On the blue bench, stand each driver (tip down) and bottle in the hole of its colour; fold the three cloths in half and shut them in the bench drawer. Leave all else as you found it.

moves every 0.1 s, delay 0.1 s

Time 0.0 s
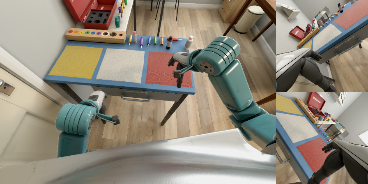C561 R535598325499600500486500599096t515488623i521606624m504606625e589594271 L459617294500600500514500401096t515512623i521394624m504394625e440610215 E491561

hold
B500500504
B500500513
B500500526
B500500539
B500500551
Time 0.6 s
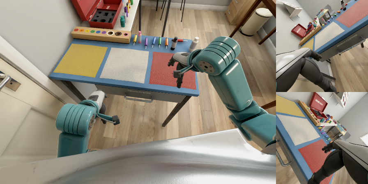C561 R535598325499600500486500599096t515488623i521606624m504606625e589594270 L459617294500600500514500401096t515512623i521394624m504394625e440610215 E491561

B500500560
B500500567
B500500572
B500500575
B500500574
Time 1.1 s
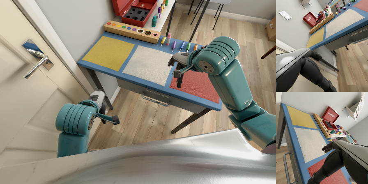C561 R535598325500600500486500599096t515488623i521606624m504606625e589594271 L459617294500600500514500401096t515512623i521394624m504394625e440610214 E491561

B500500571
B500500567
B500500560
B500500550
B500500539
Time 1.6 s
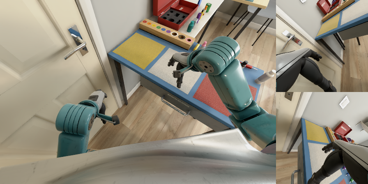C561 R535598325500600500486500599096t515488623i521606624m504606625e590594270 L459617294500600500514500401096t515512623i521394624m504394625e440610216 E491561

B500500527
B500500513
B504499503
B513498500
B526496500
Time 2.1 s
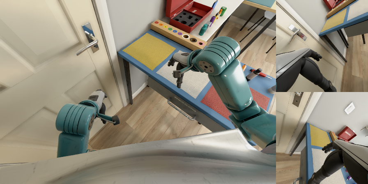C561 R535598325499600500486500599096t515488623i521606624m504606625e588594272 L459617294500600500514500401096t515512623i521394624m504394625e440610215 E491561

B539494500
B550493500
B557492500
B560491500
B561491500
